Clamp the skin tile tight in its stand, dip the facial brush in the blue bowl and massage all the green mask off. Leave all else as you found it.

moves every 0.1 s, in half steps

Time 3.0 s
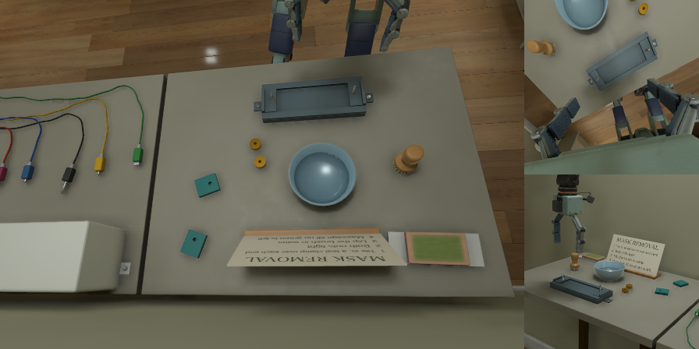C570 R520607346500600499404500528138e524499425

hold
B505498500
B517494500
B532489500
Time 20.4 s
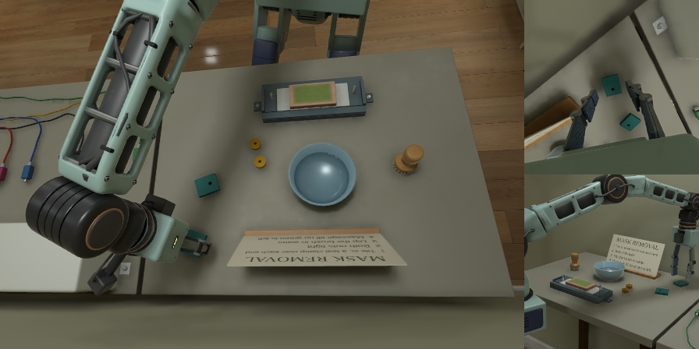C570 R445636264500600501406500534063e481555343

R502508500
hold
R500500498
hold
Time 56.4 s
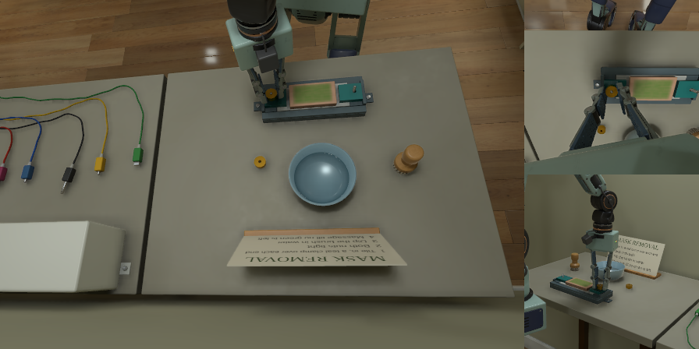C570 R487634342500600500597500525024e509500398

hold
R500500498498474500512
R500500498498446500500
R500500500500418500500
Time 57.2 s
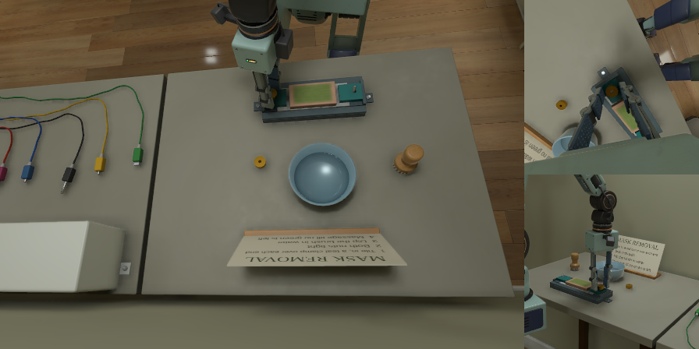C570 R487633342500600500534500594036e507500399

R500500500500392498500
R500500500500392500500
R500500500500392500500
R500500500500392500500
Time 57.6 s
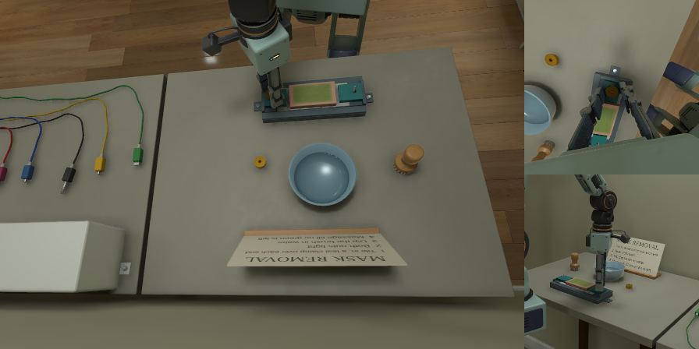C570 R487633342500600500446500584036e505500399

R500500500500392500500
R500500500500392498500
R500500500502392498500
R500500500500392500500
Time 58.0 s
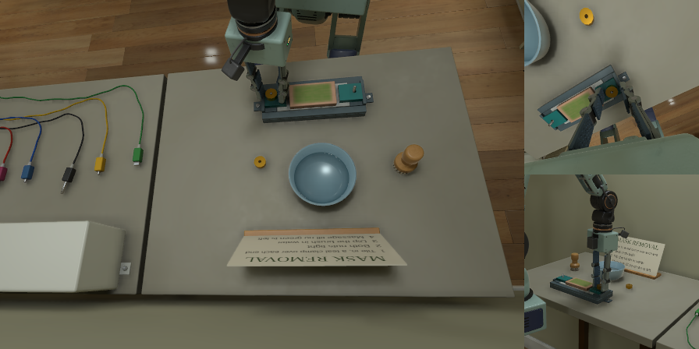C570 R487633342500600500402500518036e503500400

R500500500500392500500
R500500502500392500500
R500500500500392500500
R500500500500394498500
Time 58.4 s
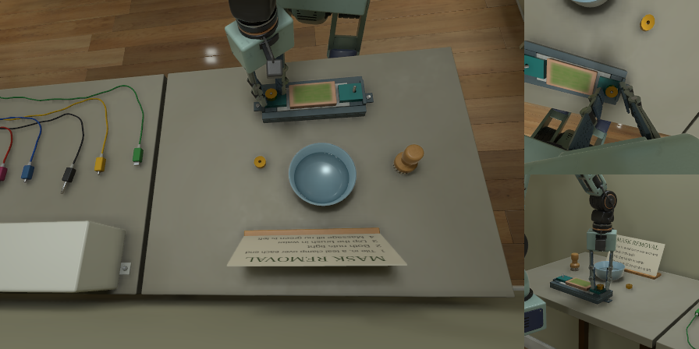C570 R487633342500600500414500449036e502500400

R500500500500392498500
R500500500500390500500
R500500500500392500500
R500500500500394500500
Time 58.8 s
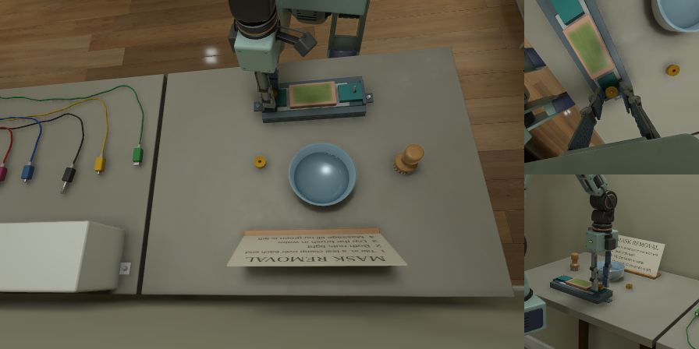C570 R487633342500600500489500401036e500500400

R498500500500392500500
R500500500500390500500
R500500500500394498500
R500500500500412498500
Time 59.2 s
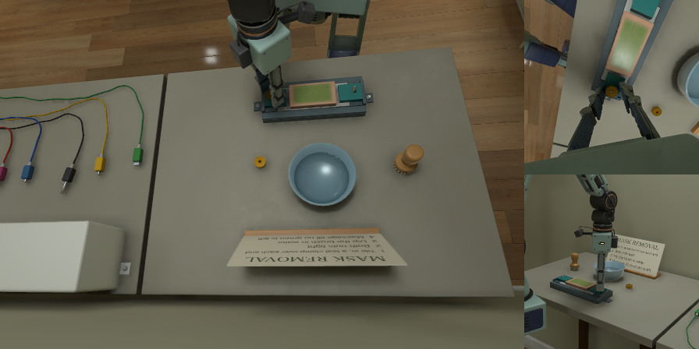C570 R487633342500600500563500422036e499500401

R500500500500438500480
R500500500500490500500
R500500500500540500500
R500500500500578500500
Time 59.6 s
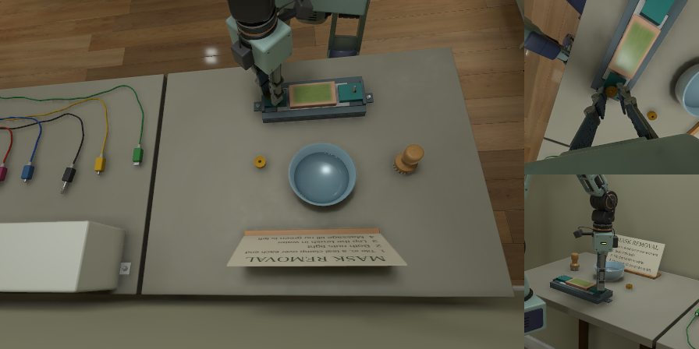C570 R487633342500600500560500420025e499500401

R500500500500598502500
R500500500500606502500
R500500500500608500500
R500500500500608500500
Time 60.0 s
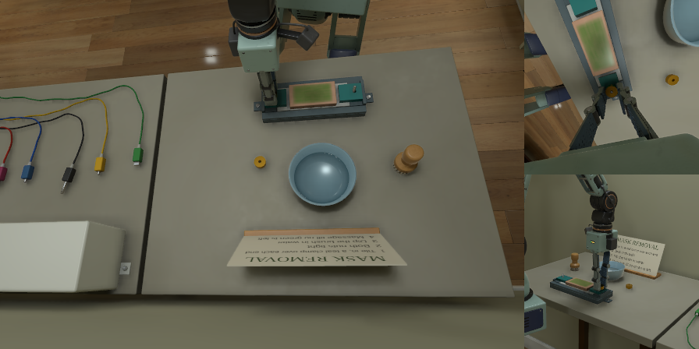C570 R487633342500600500484500401024e500500401

R500500500500610502500
R500500500500608502500
R500500500500608500500
R500500500500608500500
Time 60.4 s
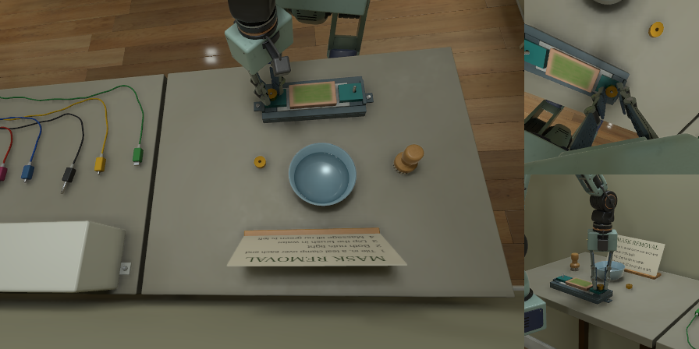C570 R487633342500600500417500445024e501500400

R500500500500608500500
R500500498500608502500
R500500498500610502500
R500500498500608502500
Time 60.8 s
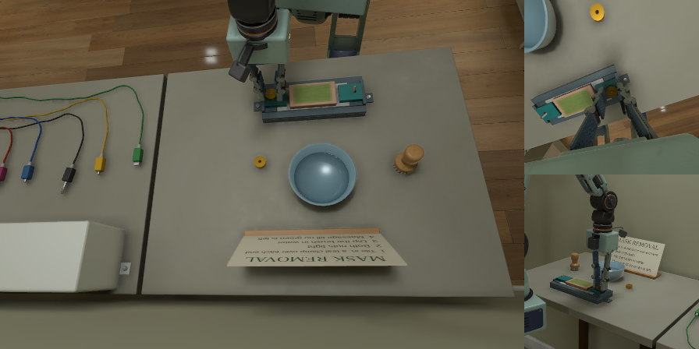C570 R487634342500600500403500523024e503500400

R500500498500606502500
R500500500500608502500
R500500500500608502500
R500500498500608502500
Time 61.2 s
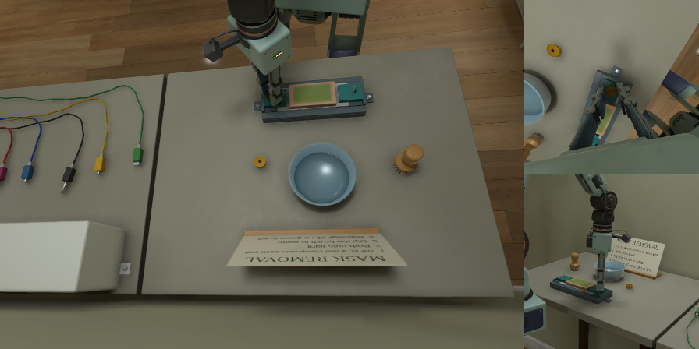C570 R487634342500600500450500587024e504500399

R500500498500608502500
R500500498500608502500
R500500498500606502500
R500500498500608500500
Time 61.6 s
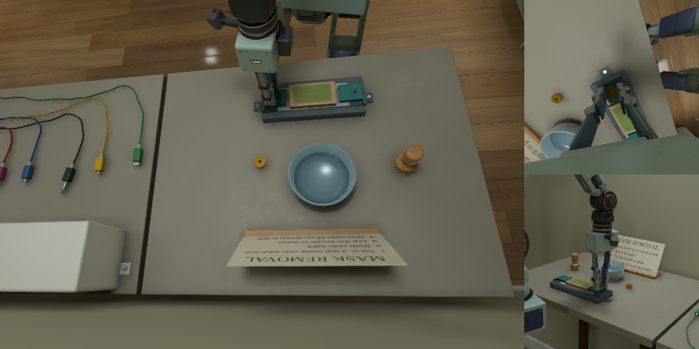C570 R487634342500600500520500598024e506500399

R500500498500608500500
R500500498500608502500
R500500498500604502500
R500500498500588500500
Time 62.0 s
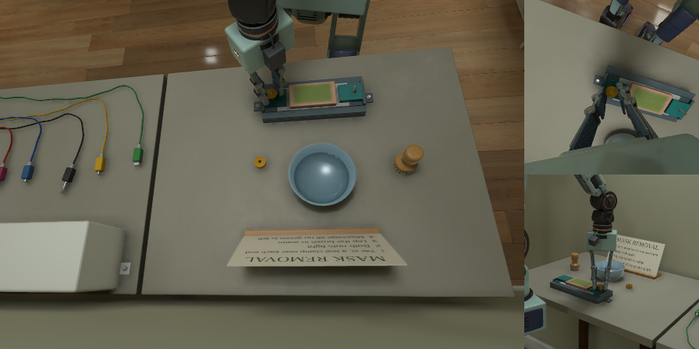C570 R487634342500600500585500553024e507500398

R500500498500566500500
R500500498500536502500
R500500498500512500500
hold
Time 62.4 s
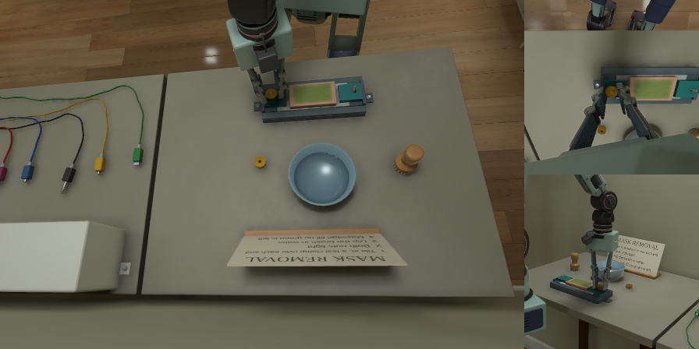C570 R487634342500600501597500524024e508500398

hold
R500500500498474500512
R500500500498446500500
R500500500500420500500
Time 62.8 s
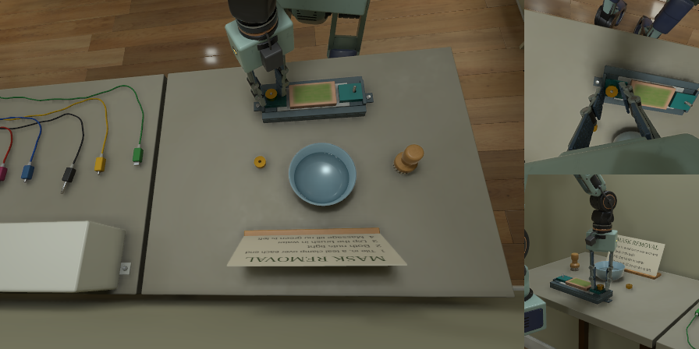C570 R487634342500600500587500550036e508500398

R500500500500400500500
R500500500500394498500
R500500502502392498500
R500500500500390500500
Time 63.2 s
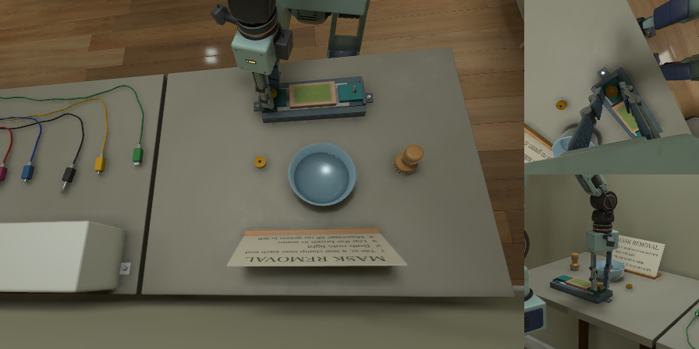C570 R487634342500600500525500597036e506500399

R500500500500392500500
R500500500500392498500
R500502500500392498500
R500500500500392500500
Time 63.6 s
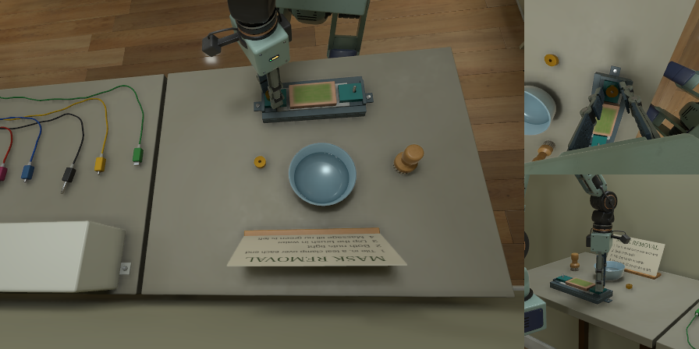C570 R487634342500600500446500584036e504500399

R500500502500392500500
R500500500500392500500
R500500500500392500500
R500500500500392498500
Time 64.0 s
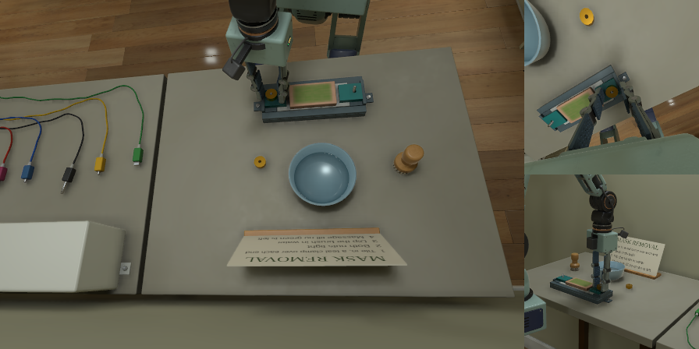C570 R487634342500600499402500518036e503500400

R500500500502392498500
R500500500500392500500
R500500500500392500500
R498500500500392500500
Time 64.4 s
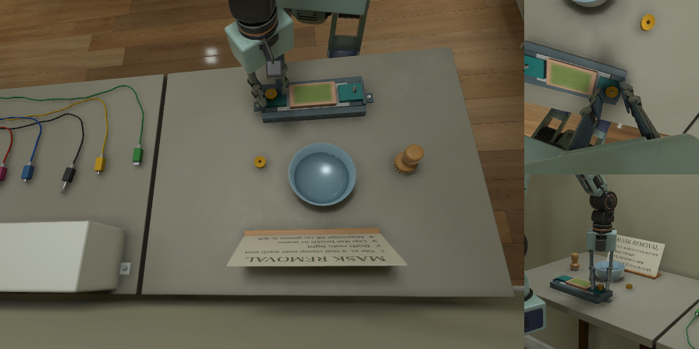C570 R487634342500600500414500449036e501500400

R500500500500392500500
R500500500500392498500e500500500
R500500500500392498500
R500500500500392500500
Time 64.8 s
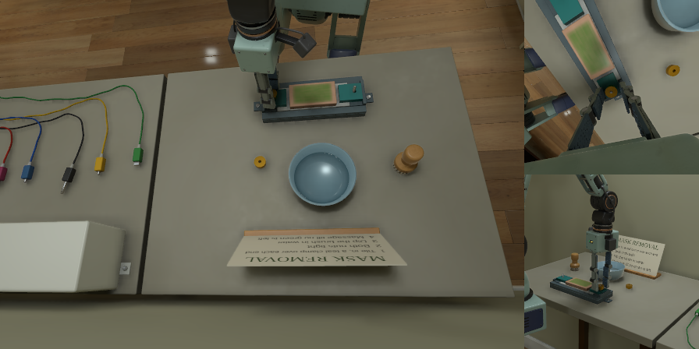C570 R487634342500600500488500401036e501500400

R500500500500392500500
R500500500500390500500
R500500500500396500500
R500500500500412498500
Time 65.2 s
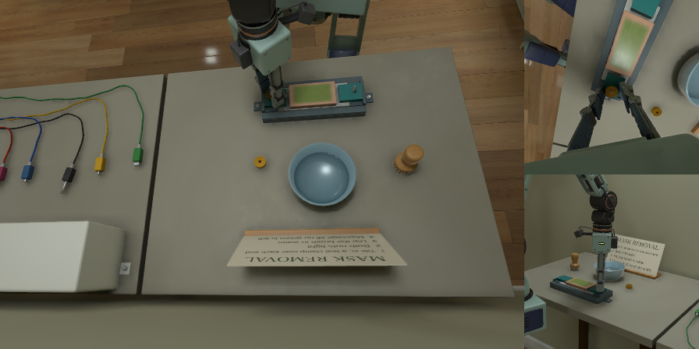C570 R487634342500600500563500422036e499500400

R500500500500440498480
R500500500500490500500
R500500500500538500500
R500500500500576500500
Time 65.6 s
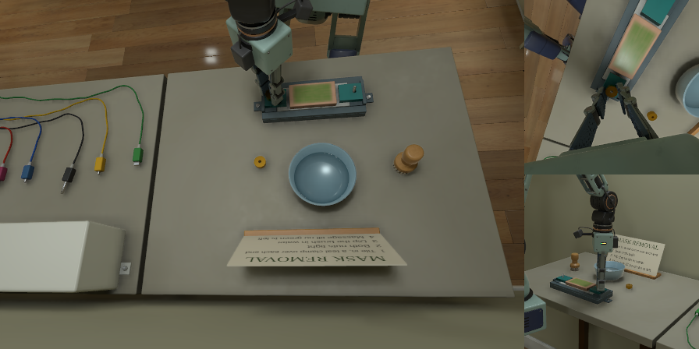C570 R487634342500600500560500420025e499500400

R500500500500598502500
R500500500500604502500
R500500500500604502500
R500500500500606500500
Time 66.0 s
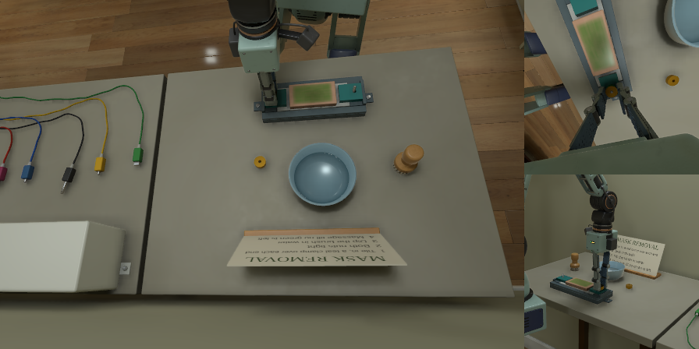C570 R487634342500600500496500400024e500500400

R500500500500606500500
R500500500500606502500
R500500500500606502500
R500500500500606500500
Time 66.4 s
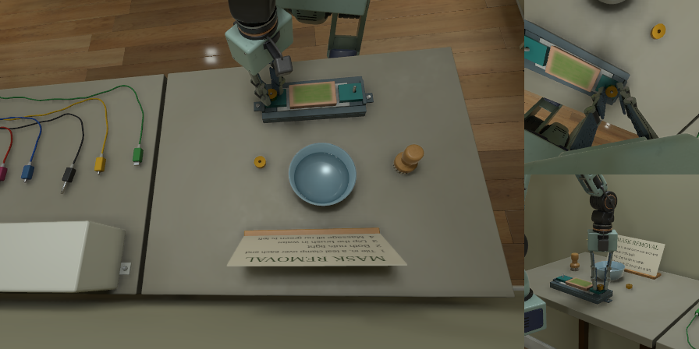C570 R487634342500600500419500441024e502500400

R500500500500606500500
R500500500500608502500
R500500498500606502500
R500500500500606502500
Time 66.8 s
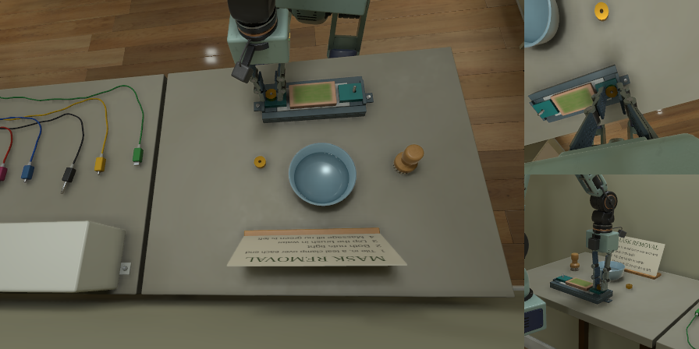C570 R487634342500600500402500518024e503500399

R500500500500606502500
R500500500500608502500
R500500498500606502500
R500500498500604502500
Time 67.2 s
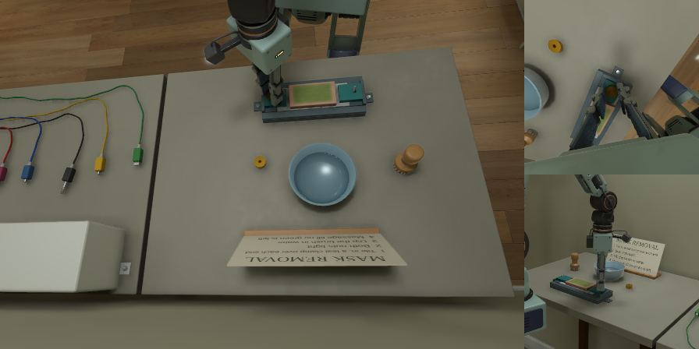C570 R487634342500600500445500583024e504500399

R500500498500606502500
R500500498500606502500
R500500498500604500500
R500500498500586500500
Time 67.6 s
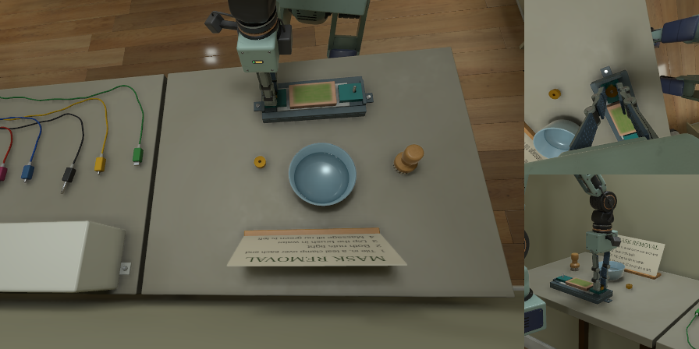C570 R487634342500600500519500598024e506500399

R500500498500566500500
R500500498500556500500
R500500498500552500500
R500500500500552500500
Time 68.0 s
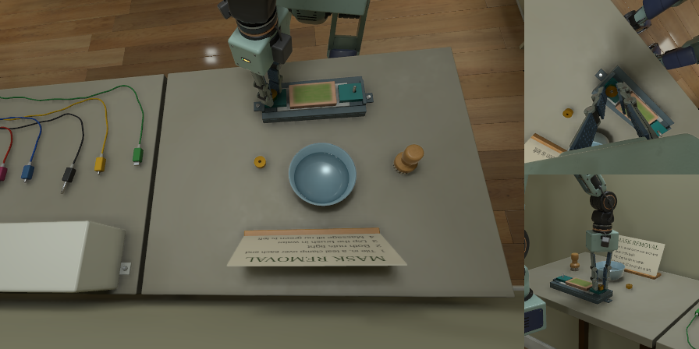C570 R487634342500600500556500583024e507500398

R500500500500552502500
R498500500500550502500
R500500500500544500500
R500500500500532500500
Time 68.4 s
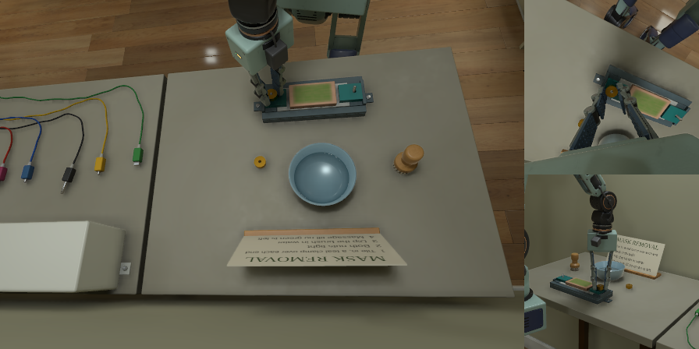C570 R487634342500600500581500559025e508500398

R500500500500518500500
R500500500500508500500
hold
hold
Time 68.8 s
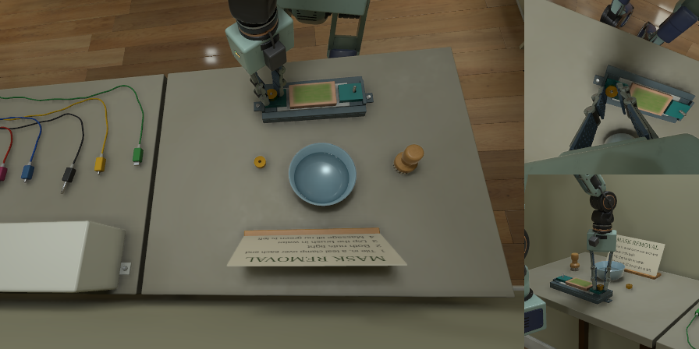C570 R487634342500600500584500555024e508500398

R500500500500520500500
R500500500500540500500
R500500500500546500500
R500500500500546500500
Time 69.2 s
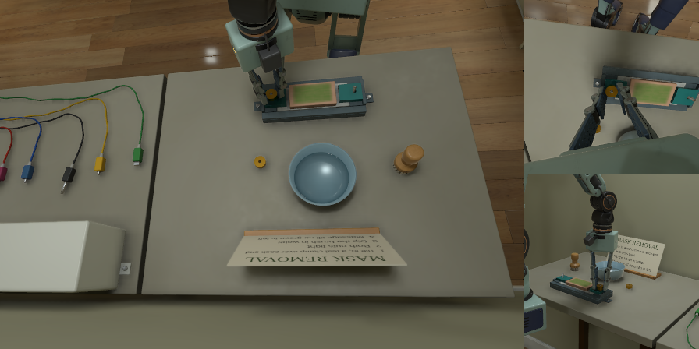C570 R487634342500600500595500531025e508500398

R500500500500536500500
R500500500500522500500
hold
hold
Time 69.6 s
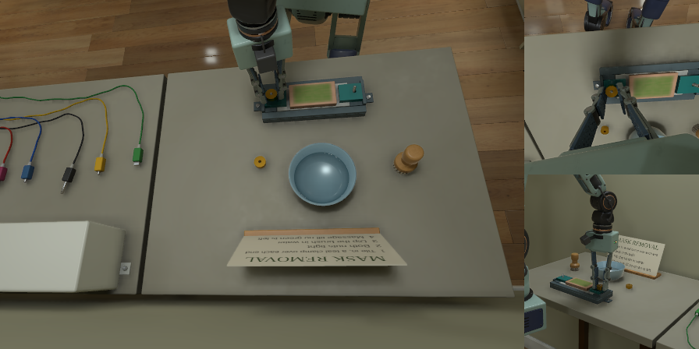C570 R487634342500600500598500518025e509500398

R500500500500502500516
hold
hold
hold
